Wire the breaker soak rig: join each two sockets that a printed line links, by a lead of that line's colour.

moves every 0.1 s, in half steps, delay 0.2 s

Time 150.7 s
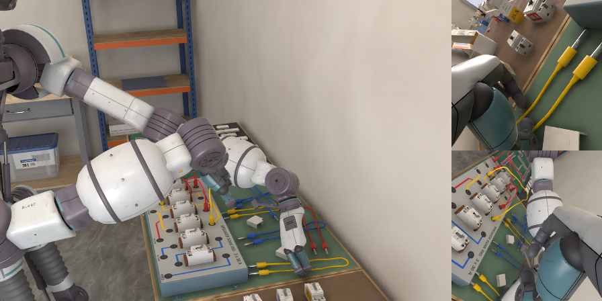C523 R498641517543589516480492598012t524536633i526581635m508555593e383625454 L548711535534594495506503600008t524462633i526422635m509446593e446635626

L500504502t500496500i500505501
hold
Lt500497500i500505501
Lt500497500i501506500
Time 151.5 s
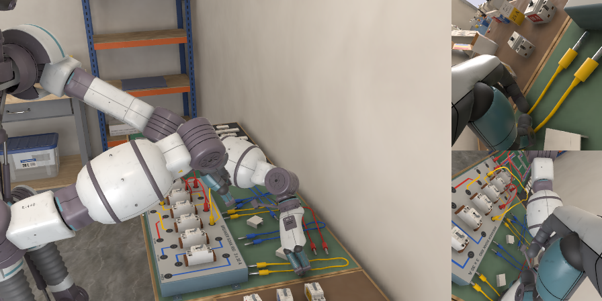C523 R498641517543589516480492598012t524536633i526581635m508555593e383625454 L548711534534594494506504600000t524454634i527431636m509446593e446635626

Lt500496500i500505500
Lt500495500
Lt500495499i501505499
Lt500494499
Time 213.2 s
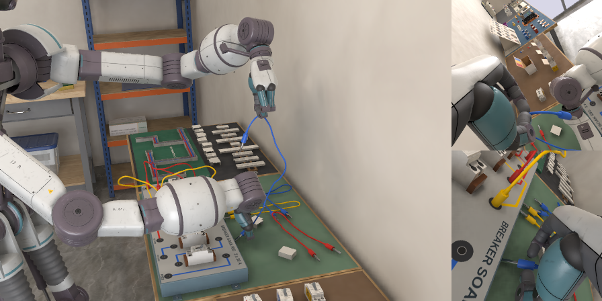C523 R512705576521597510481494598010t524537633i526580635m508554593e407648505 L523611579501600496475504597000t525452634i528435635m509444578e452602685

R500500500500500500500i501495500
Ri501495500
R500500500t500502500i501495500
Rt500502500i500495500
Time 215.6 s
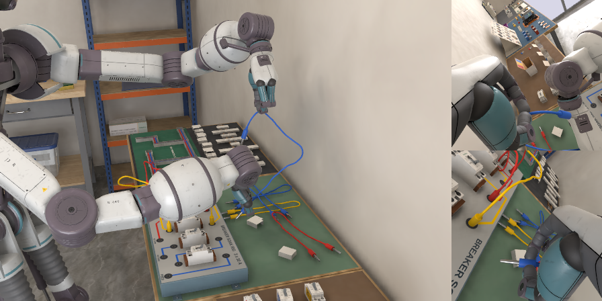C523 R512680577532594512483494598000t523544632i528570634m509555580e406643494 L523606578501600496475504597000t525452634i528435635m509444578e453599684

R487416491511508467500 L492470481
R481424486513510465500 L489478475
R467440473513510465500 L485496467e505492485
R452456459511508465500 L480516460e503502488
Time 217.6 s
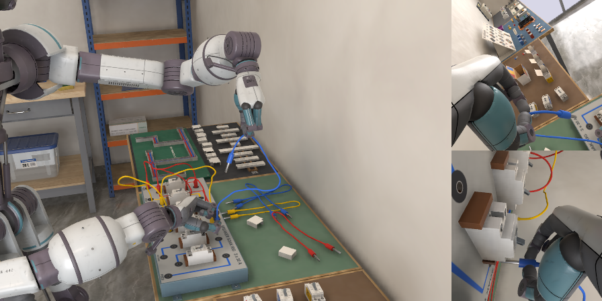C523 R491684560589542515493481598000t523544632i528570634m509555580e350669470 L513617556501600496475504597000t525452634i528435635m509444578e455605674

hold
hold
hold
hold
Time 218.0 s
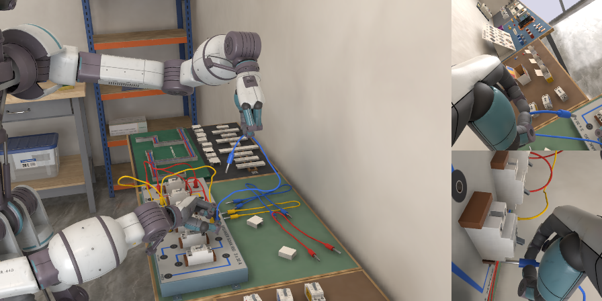C523 R491684560589542515493481598000t523544632i528570634m509555580e350669470 L513617556501600496475504597000t525452634i528435635m509444578e455605674

hold
R500504500502500500500
R502508500
R502512500502500498500
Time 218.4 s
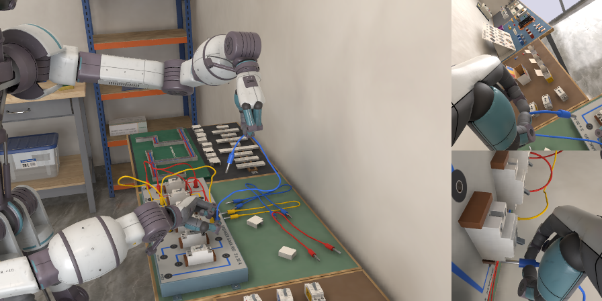C523 R491685560589542515493480598000t523544632i528570634m509555580e350669470 L513617556501600496475504597000t525452634i528435635m509444578e455605674

R500510500
R498512502
R500510502
R500510500
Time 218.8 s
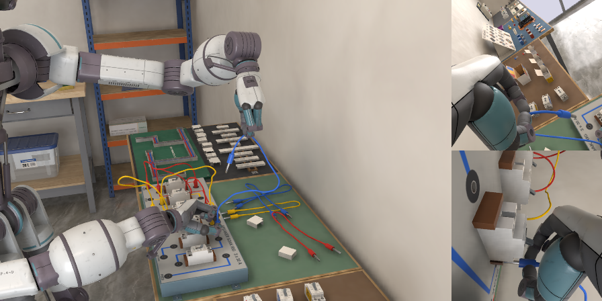C523 R492687560590541516492479598000t523544632i528570634m509555580e349670471 L513617556501600496475504597000t525452634i528435635m509444578e455605674

R500510500
R500512500
R500512500
hold
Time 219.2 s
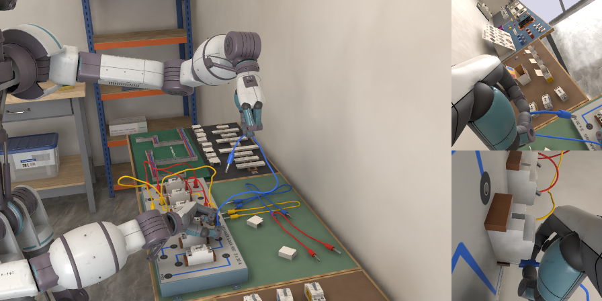C523 R492689561590541516493479598000t523544632i528570634m509555580e349670471 L513617556501600496475504597000t525452634i528435635m509444578e455605674

R500502500
hold
hold
R500506500499504508500
R500510500498508518500
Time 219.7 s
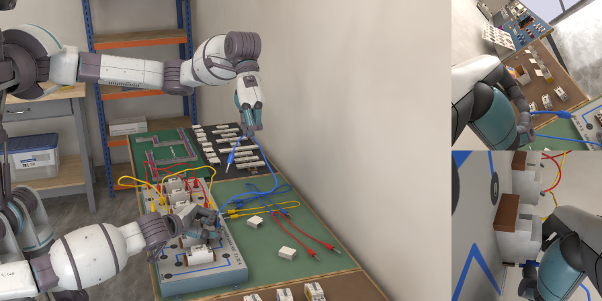C523 R492690561590541516493479598000t523544632i528570634m509555580e349671472 L513617556501600496475504597000t525452634i528435635m509444578e455605674

R502508500499512526500
R502508498499512532500
R502506498499508532500
R500504498499504528500
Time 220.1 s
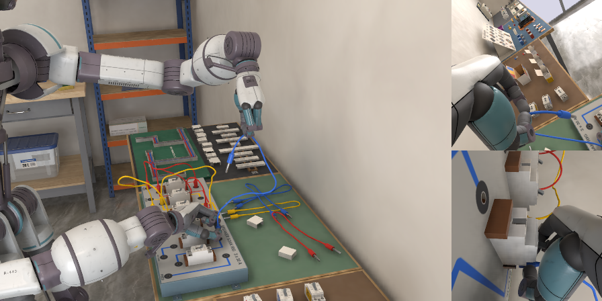C523 R492692561584554510501479598000t522544632i528570634m509555580e352671474 L513617556501600496475504597000t525452634i528435635m509444578e454605674

R498512498500500518500
R498522498t505521489i503480489m500501499
R498532498
R498538498498500502500
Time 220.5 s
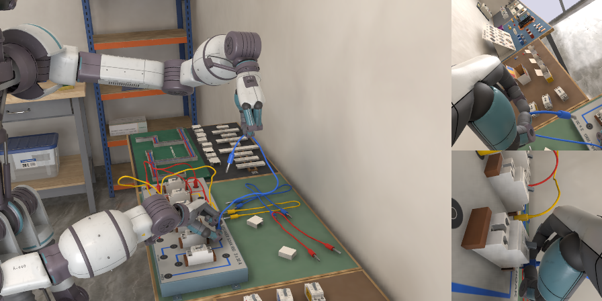C523 R492694560574567508507480598000t521544632i528570634m509555579e355670475 L513617556501600496475504597000t525452634i528435635m509444578e454605674

R500530500
R500526500
R500526498
hold
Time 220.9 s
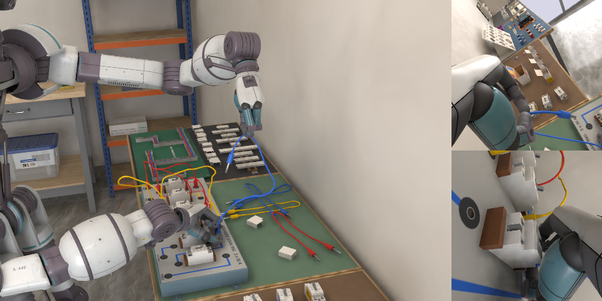C523 R491697560574567508507480598000t519545631i528570634m509556578e355671475 L512617556501600496475504597000t525452634i528435635m509444578e454605674

R502516498
R502508498
hold
R502508498
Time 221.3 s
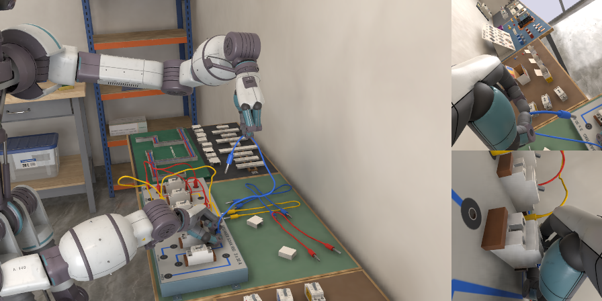C523 R491698560573568508508480598000t518545631i528570634m509556578e355671475 L512617556501600496475504597000t525452634i528435635m509444578e454605674

hold
hold
hold
R500504498i503479488
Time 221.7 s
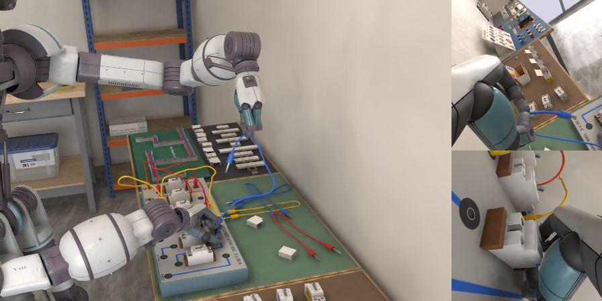C523 R491697560573568508507481598000t519545631i528570634m509556578e355671475 L512617556501600496475504597000t525452634i528435635m509444578e455605674

R500500498t507517492i502483491m500499502
R500500498t506505497i500495496m500499507
R498496498t505494501i498507500m500499512
R494482499t504491502i497510501m500501510
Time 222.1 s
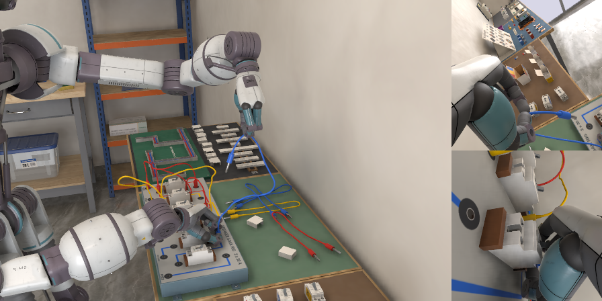C523 R491697560573568508507481598000t519545632i529570634m509555579e355671475 L513617556501600496475504597000t525452634i528435635m509444578e455605674

R488460499t503490503i497510501m500501510
R476434500t501494501i499507501m500500508
R466416499498496500500t501498500i500502500m500499505
R470404497496492500500t500501499i500499500m500499500
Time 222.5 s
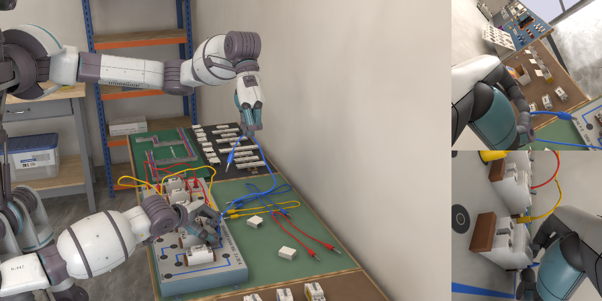C523 R489691560573567508507481598012t524536634i526581635m509555592e354669472 L513616556501600496475504597000t525452634i528435635m509444578e455605674

R481396492494486501500m500500498
R495392490492482503500e549446469
R505390487488480503500e560442474
R509390489488480503500
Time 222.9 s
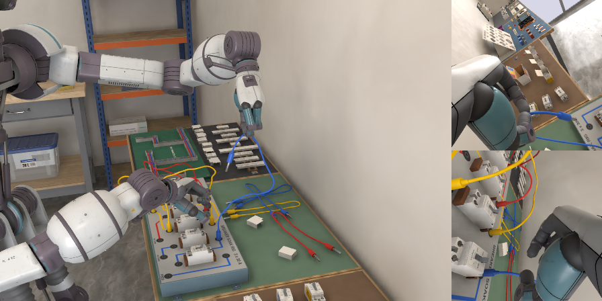C523 R483669559573568510500485599012t524536633i526581635m509554594e359660464 L512616556501600496475504597000t525452634i528435635m509444578e455605674

R511388487488478503500
R513388485490478503500 L500500500
R518390482490482503500
R540404478492486503500
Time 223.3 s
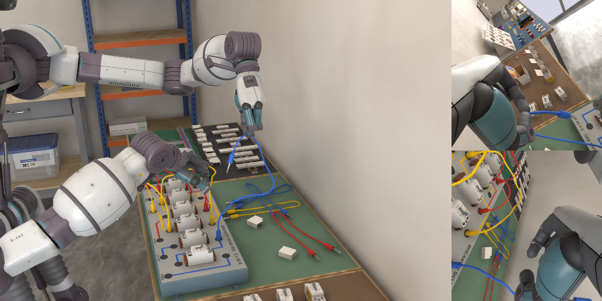C523 R485645557570570515485494599011t524536633i526581635m509555593e373646460 L513617556501600496475504597000t525452634i528435635m509444578e455605674

R558420474494488501500
R560444476
R548464481
R527482489500500500500
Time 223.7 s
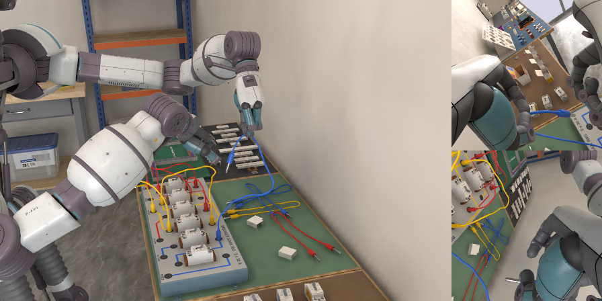C523 R494626551568571518476499597011t524536633i526581635m509555593e386634462 L513617556501600496475504597000t525452634i528435635m509444578e455605674

R508494495500500500500
hold
hold
hold
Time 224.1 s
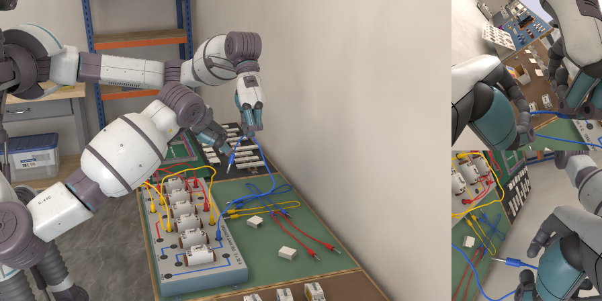C523 R499622549567572518475498597011t524536633i526581635m509555593e389632463 L513617556501600496475504597000t525452634i528435635m509444578e455605674

hold
hold
R500502502
hold
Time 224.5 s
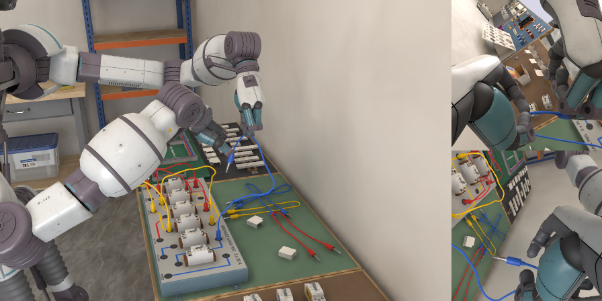C523 R499623549567572518475499597011t524536633i526581635m509555593e389632463 L513617556501600496475504597000t525452634i528435635m509444578e455605674

hold
R500500500
hold
hold
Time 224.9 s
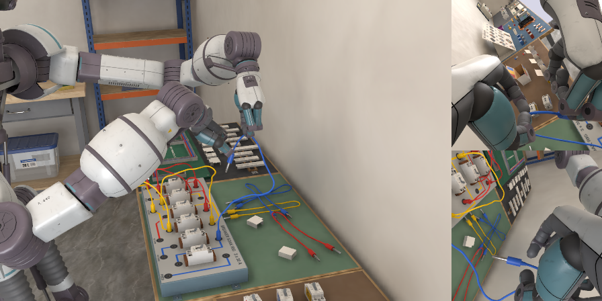C523 R499623550568571518475499597011t524536633i526581635m509555593e389632463 L513617556501600496475504597000t525452634i528435635m509444578e455605674

R497516506
R493530513500500498500
R502538518502500498500
R516534519502500498500
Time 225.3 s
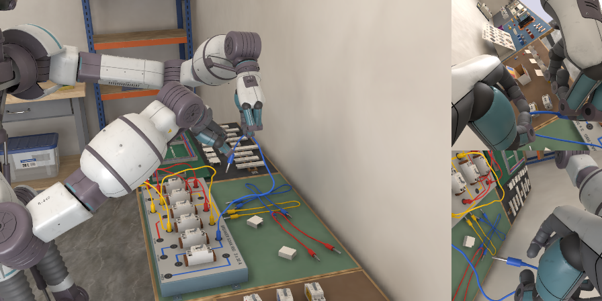C523 R498625551568571518475499597011t524536633i526581635m509555593e388634463 L513617556501600496475504597000t525452634i528435635m509444578e455605674

R524524516
R523512510500500498500
R515504505
hold
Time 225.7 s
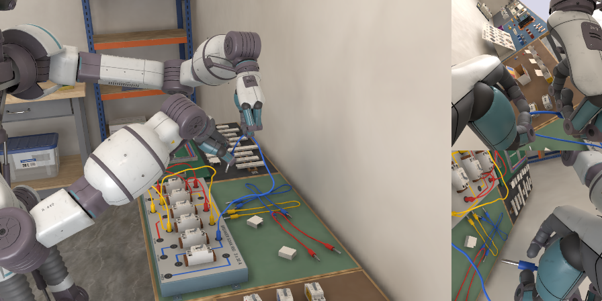C523 R502631554569570519475498597011t524536633i526581635m509555593e389637466 L513617556501600496475504597000t525452634i528435635m509444578e455605674

hold
hold
hold
hold
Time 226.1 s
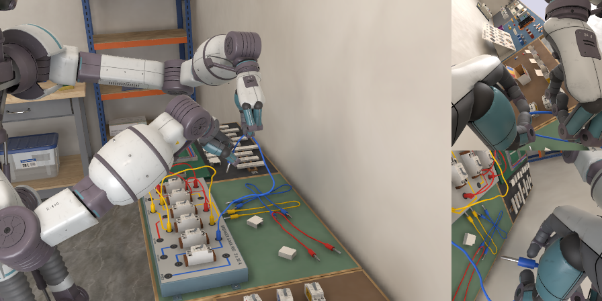C523 R503631554569570519475499597011t524536633i526581635m509555593e389637467 L513617556501600496475504597000t525452634i528435635m509444578e455605674

Rt500502500i501496500
Rt500503500i501495500
Rt500503500i501495500
Rt499503500i500495500
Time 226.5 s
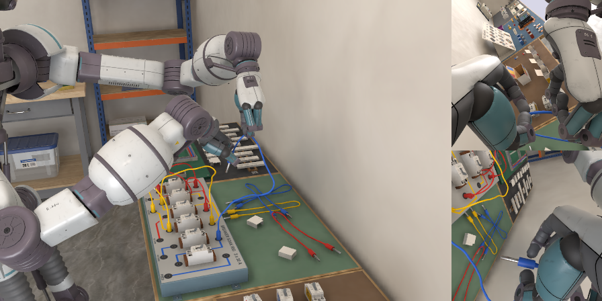C523 R503631554569570519475499597010t524537633i526579636m509555593e389637467 L513617556501600496475504597000t525452634i528435635m509444578e455605674

Ri500495500
Rt500503500i501495500
Rt501503500i501495500
Rt501500500i500499500
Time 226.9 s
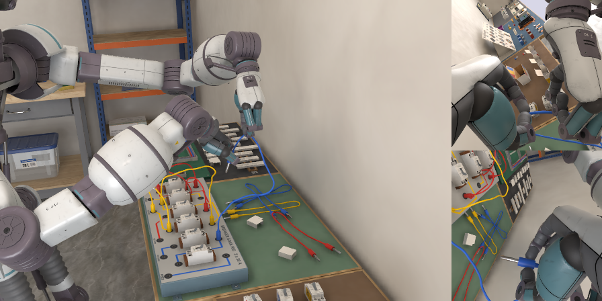C523 R503631554569570519475499597004t524540633i527573636m509554593e389637467 L513617556501600496475504597000t525452634i528435635m509444578e455605674

Rt501508496i501492495m500500498
Rt502516491i503485490m500499496
Rt503522488i505480487
Ri504481488m500500496
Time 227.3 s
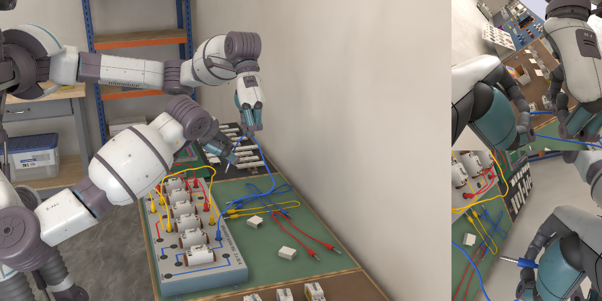C523 R503631554569570519475499597001t524541633i527570635m509555592e389637467 L513617556501600496475504597000t525452634i528435635m509444578e455605674

Rt503521490i503480488m500500496
Ri504481489m500500496
Rm500500496
Rm500500496
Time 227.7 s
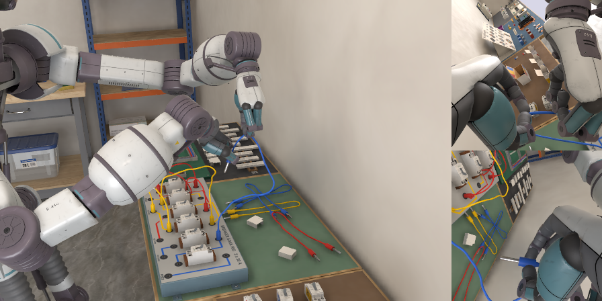C523 R503631554569570519475498597000t523543631i528569634m509554587e389637467 L513617556501600496475504597000t525452634i528435635m509444578e455605674

hold
Ri504480488m500500496
hold
R500498500
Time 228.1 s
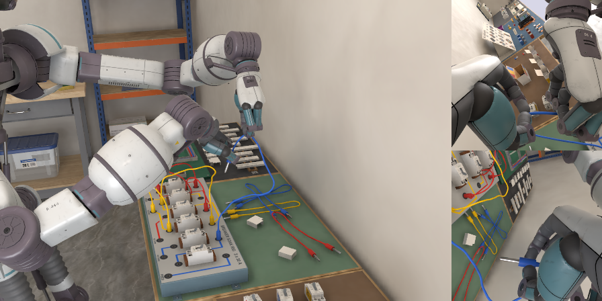C523 R503631554569570519475498597000t523543632i527570634m509554583e389637467 L513617556501600496475504597000t525452634i528435635m509444578e455605674

Rm500501498
hold
hold
R494500497 L496500496t503480487i504518487m500501501
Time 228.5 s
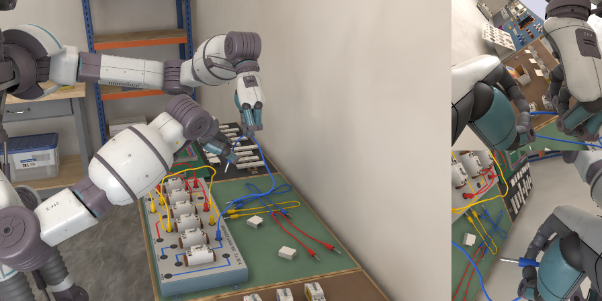C523 R503631554569570519475498597000t523543632i528569634m509555579e389637467 L513617556501600496475504597000t525452634i528435635m509444578e455605674

R489500493 L489500493t501491494i501506494m500501506
R483500488 L481500490t500505498i499492499m500502512
R477498486 L477500486t500510500i499487500m500500509
R468500483 L470500483t500512501i498486501m500500504
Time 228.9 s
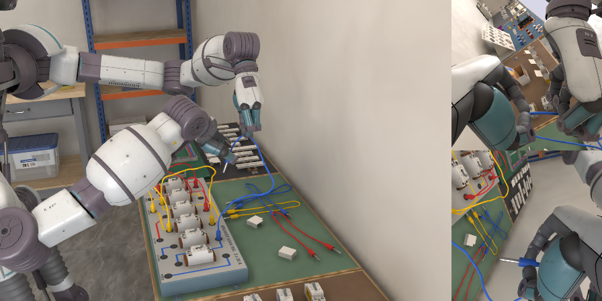C523 R501631553569570519475499597000t523543632i528569634m509555579e387637465 L511617555501600496475504597000t524452633i528433634m509445584e455605674

R462506478502500500500 L470500481t500508501i499491501m500500503
R455530470505500493500 L501494494t500503500i500497500m500500504
R448558465511502487500 L541488510i500501500m500500504e507482491
R442576460514502482500e378556462 L571488527i500501500
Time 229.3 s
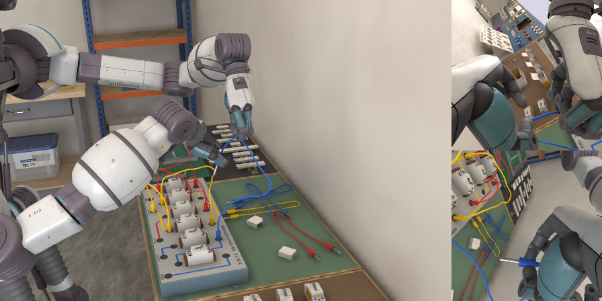C523 R492633548570568520476497597000t523543632i528569634m509555579e378640460 L507616552501600496475504597010t524463633i526420635m509446591e455606673

R438580460518502478500t505520490m500501500e365546459 L583492542
R440576462520502476500e364542469 L562508560500498500500
R442574466518502476500 L533532573500496500500
R445574469516502478500 L514544581500488498500
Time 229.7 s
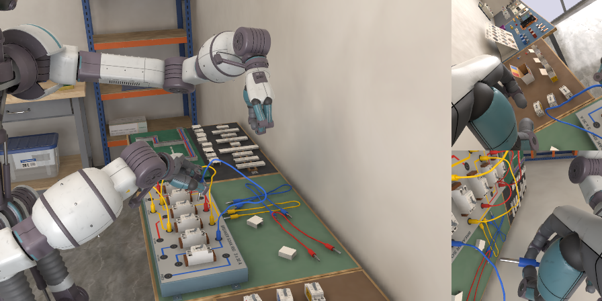C523 R480649540580554526477489597000t523543632i528569634m509556579e350651452 L522616560500600496475504597009t524463633i526421635m509446593e455603673

R445578471516502480500 L504548582500478500500
R449586469514502482500 L500550578502468500500
R459594472509500489500 L497550571502464500500
R472594481504500496500 L497546567500464500500
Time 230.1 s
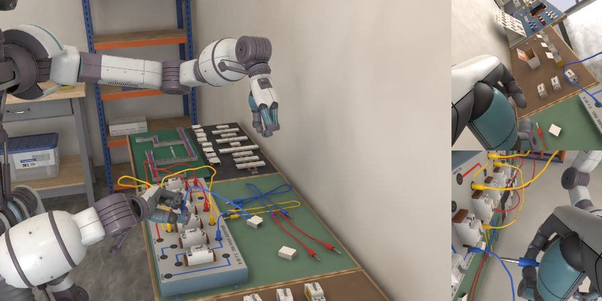C523 R468665534587538530476481595000t523543632i528569634m509556579e325662455 L524626578501600497460504592009t524463633i526421635m509446593e449609689

R487582493 L500542562500462500500
R496562500e486520521 L502542560500462500500e467506556
R500530502e497506508 L500540556500462500500
L497538555500462500500
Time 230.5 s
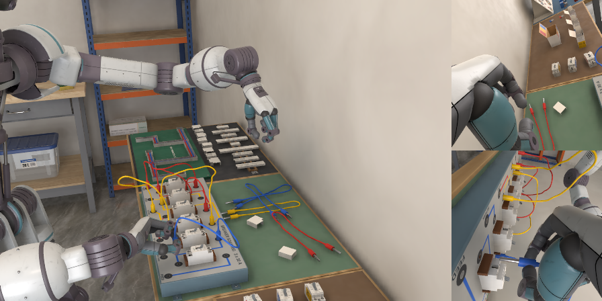C523 R465682531588536531475480595000t523543632i528569634m509556579e317669462 L524635592502600497436504577009t524463633i526421635m509446593e441612703

R500500500 L497538553502462502500
R500502500 L497538553502464502500
L499536552502464500500
L499536552502462500500
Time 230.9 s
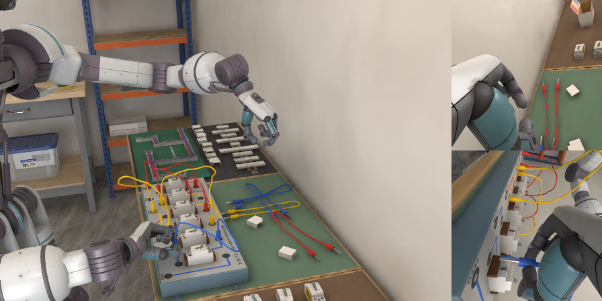C523 R465684531588536530475480595000t523543632i528569634m509556579e317669462 L523643604502600498417503555009t524463633i526421635m509446593e435614711

L499534552500462500500
L499536554500462500500
L499536554502462500500
L499538554502462500500
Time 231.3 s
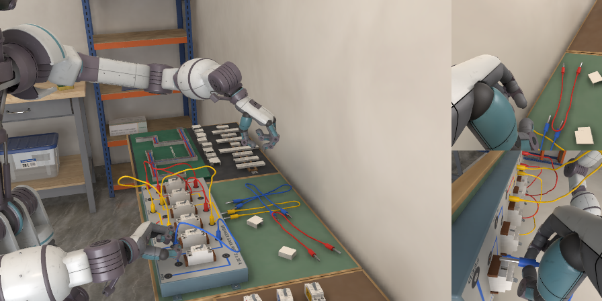C523 R465683531588536530475480595000t523543632i528569634m509556579e317669462 L523651616503600498404503529009t524463633i526421635m509446593e429617717

L500540558502462500500
L500546558502462500500
L500554558502464500500e483512514
L499568552502464500500e485516510
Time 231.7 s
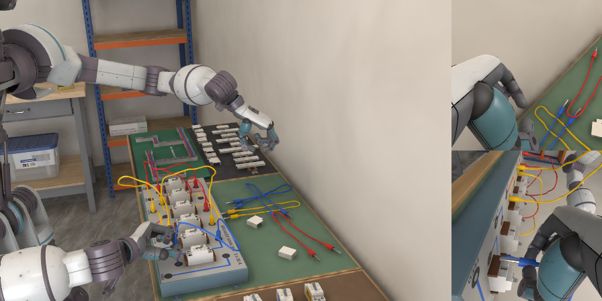C523 R465683531588536530475480595000t523543632i528569634m509556579e317669462 L523660628503600499400503500009t524463633i526421635m509446593e425620721

Rt506520490 L498588538502468500500
L498602522502476500500
L499610510502488500500
L500604502e491536487
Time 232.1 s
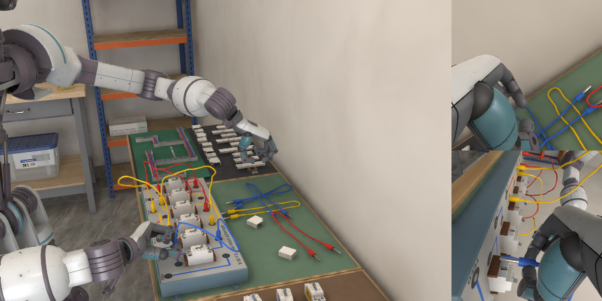C523 R465683531588536530475480595000t524543632i528569634m509556579e317669462 L523678637503600500403503477009t524463633i526421635m509446593e422626721

L500588498e493528487
L500562500e495520490
L498530500
hold
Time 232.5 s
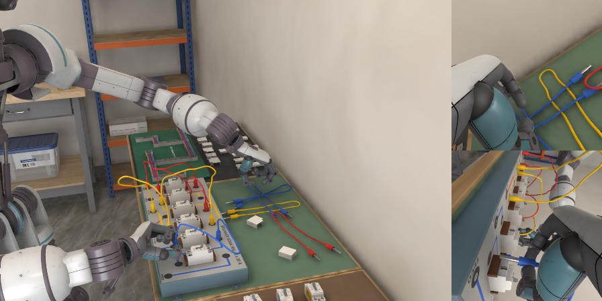C523 R465683531588536530475480595000t525543632i528569634m509556579e317669462 L523697638503600501403503475009t524463633i526421635m509446593e420632719

hold
L500500500
hold
hold
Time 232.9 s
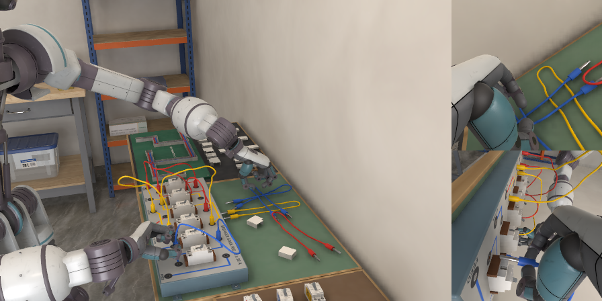C523 R465683531588536530475480595000t525543632i528569634m509556579e317669462 L523698638503600501403504475009t524463633i526421635m509446593e420633719

hold
L500500500
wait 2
R500502500500500498500
R502506502495500494500
R504510502493500493500
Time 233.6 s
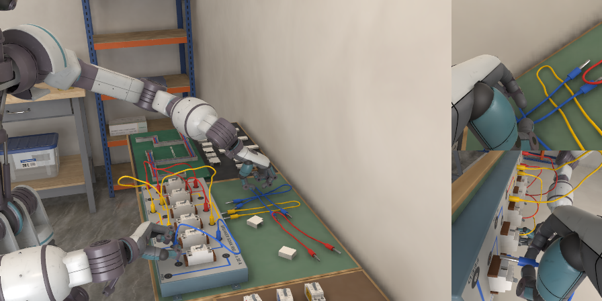C523 R465684531588536530475480595000t525543632i528569634m509556579e317669463 L523698638503600501403504476009t524463633i526421635m509446593e420633719

R504510504493502493500
R502512502
R500512502498500498500
R500510500
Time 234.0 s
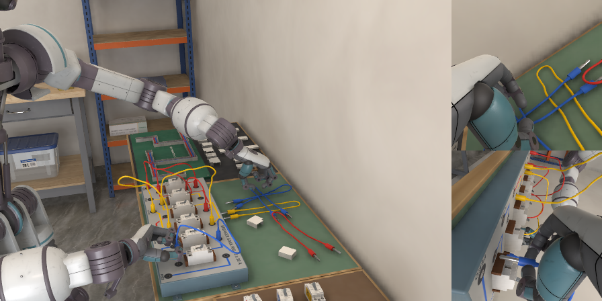C523 R466686532590533528475486596000t525543632i528569634m509556579e317671464 L523698638503600501403504476009t524463633i526421635m509446593e420633719

R500512500
R500512500
R500512500
hold
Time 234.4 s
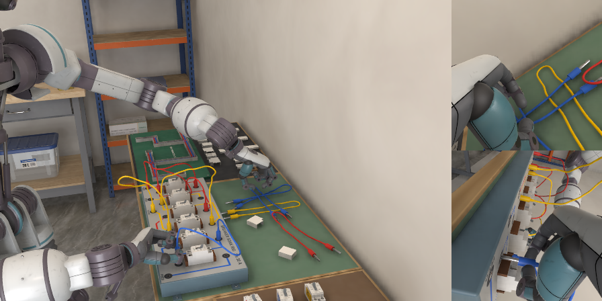C523 R466688532590533528475486596000t525543632i528569634m509556579e316672465 L523698638503600501403504476009t524463633i526421635m509446593e420633719

hold
R500500500
hold
hold
R500504500500500504500
